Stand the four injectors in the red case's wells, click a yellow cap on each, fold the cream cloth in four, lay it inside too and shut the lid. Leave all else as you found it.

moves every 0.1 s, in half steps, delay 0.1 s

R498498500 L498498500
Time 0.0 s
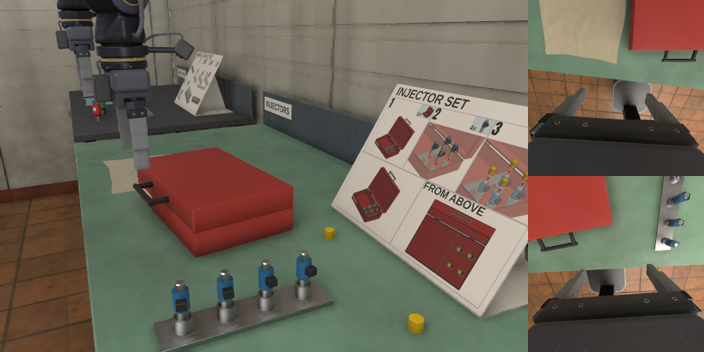C519 R453550408500600500544500410110e404466352 L402535494500600500544500410110e327461475

R498494500 L498492500
R498480500e502482500 L498480500e502482500
R498462498e500464500 L498462498e502464500
R498448498e500454500 L498450498e502454500
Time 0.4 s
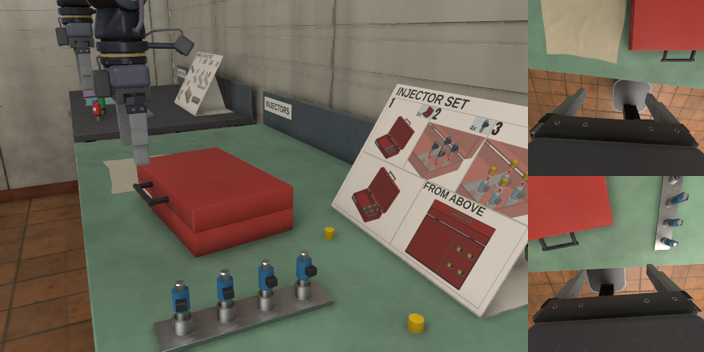C519 R453545408500600500544500410110e404462351 L402530494500600500544500410110e327458475

R498448498e500454500 L498448498e502456500
R498454500e502458502 L498454498e502456500
R498468500e504462503 L498468500e504460503
hold
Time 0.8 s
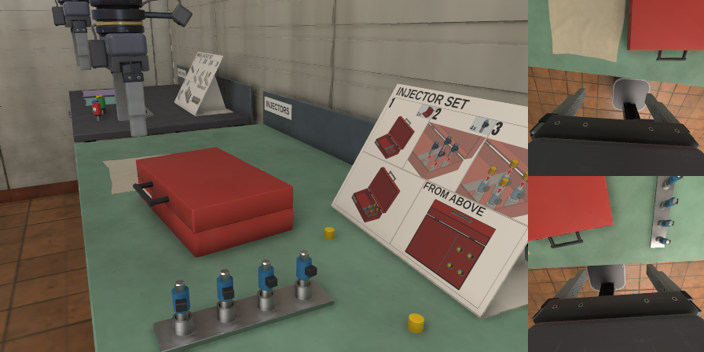C519 R452537408500600500544500410110e404453351 L402522494500600500544500410110e327449475

hold
hold
hold
hold
B501501499
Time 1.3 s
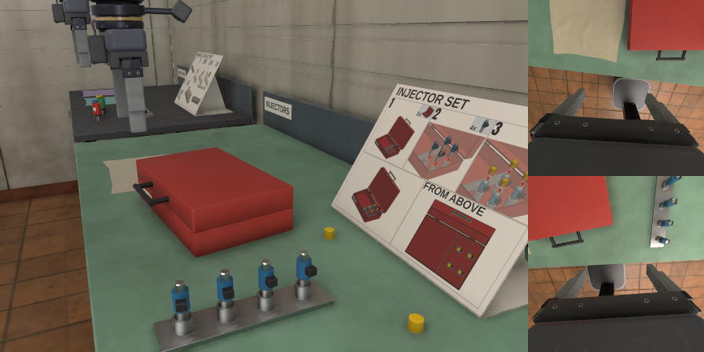C519 R452537408500600500544500410110e405453352 L402522494500600500544500410110e327448475

B507504496
B517509490
B529514482
B540519476
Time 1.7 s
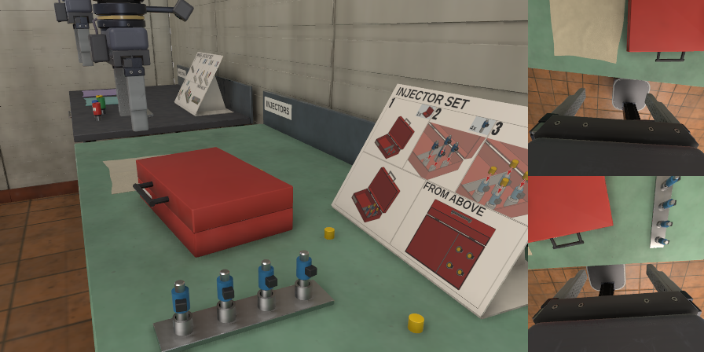C519 R455537409500600500543500410110e408453355 L406522495500600500543500409110e334448481

B548523471
B554527467
B560529463
B563530462
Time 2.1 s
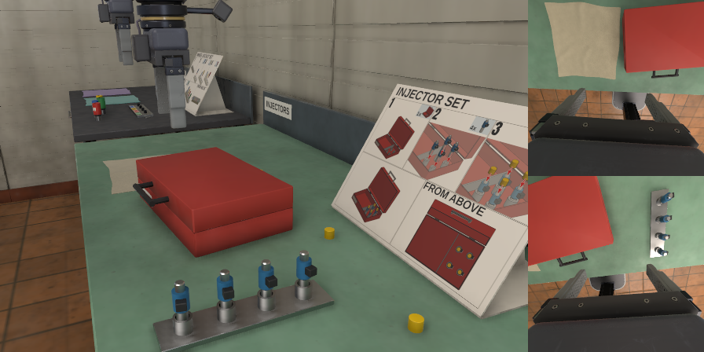C519 R473537417500600500533500406110e419453366 L433522508500600500533500406110e357448498

B563530461
B560529463
B557527465
B551525469
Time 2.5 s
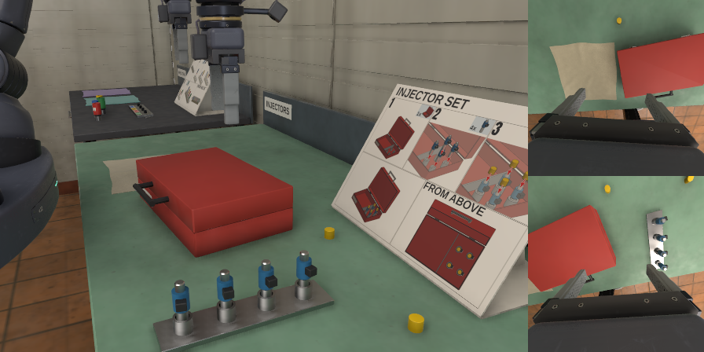C519 R493537423500600500523500403110e433453378 L463522517500600500523500403110e386448516

B541521474
B532516480
B522511487
R497498495 B511505494
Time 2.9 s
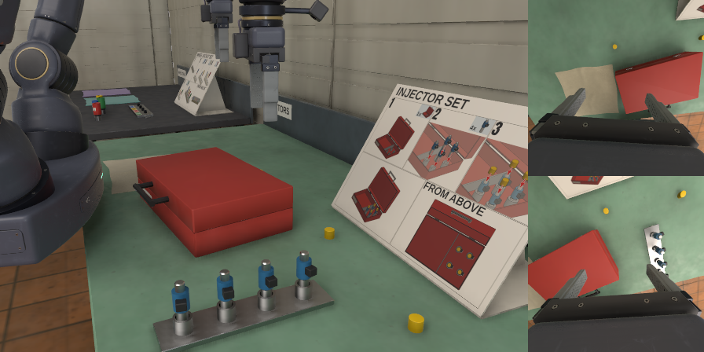C519 R503537425500600500518500402110e442452384 L479522521500600500518500402110e402448524

hold
hold
hold
hold
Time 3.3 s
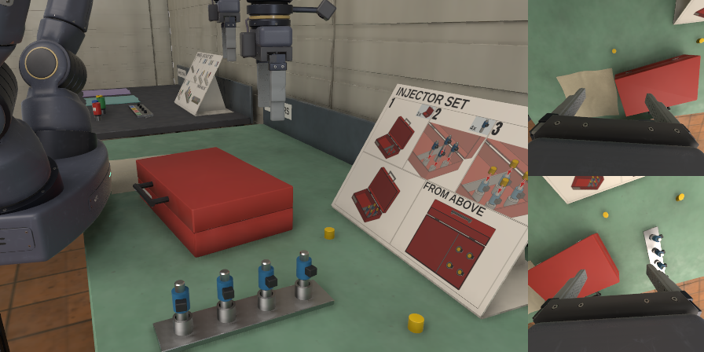C519 R504537425500600500517500401110e442452384 L480522521500600500517500401110e403448525

hold
hold
hold
R479508477500500500460 L525518494501500494460
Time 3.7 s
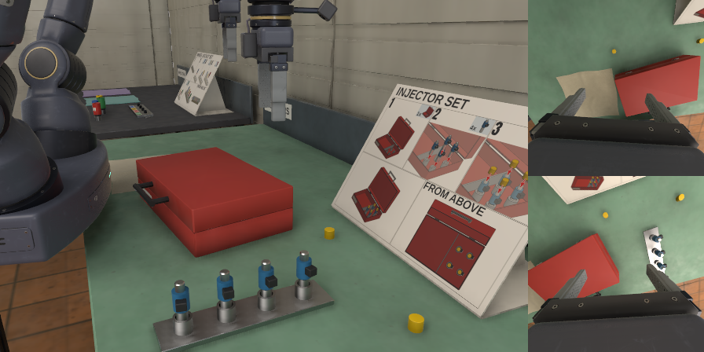C519 R505537425500600500517500401110e442453384 L481522521500600500517500401110e404448525

R458520453500500500460 L554540490502502488460
R443530433500500500460 L575556485502504486460
R436534424 L583560484502504484460
R433534421500500500460 L587562485503502482460
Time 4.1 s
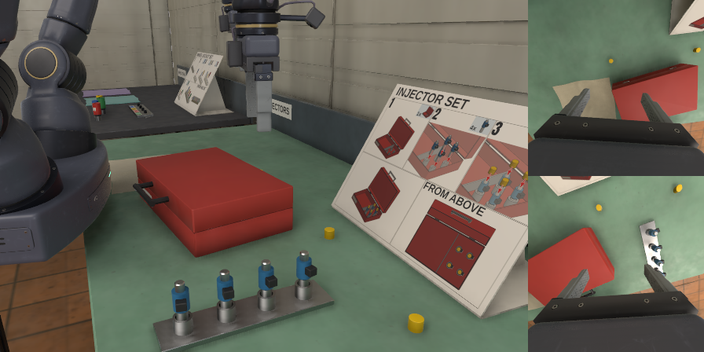C519 R496542415500600500517500401088e434450377 L492531519507600501515500401080e414451524

R431534421500500500460 L589564485503502480467
R431534421 L589564485501504480500
R431534419 L589564485501504480500
R433534421 L587562485503504480500
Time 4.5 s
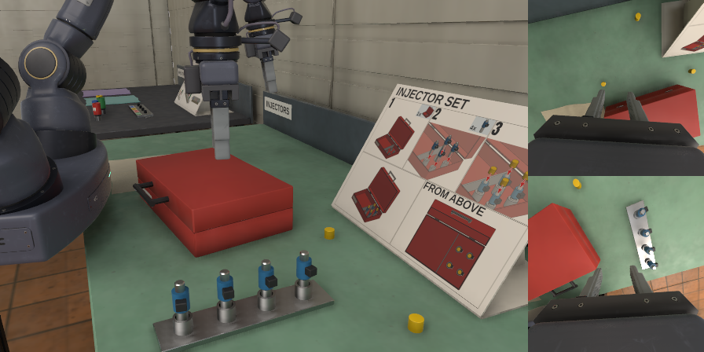C519 R483549399500600500517500401040e421447371 L511544516519598502513499401040e428458522

R434532424 L587562485503502480500
R439530432 L589562485503502480500
R450524444 L589562485503502482500
R467514465 L589564483503504480500
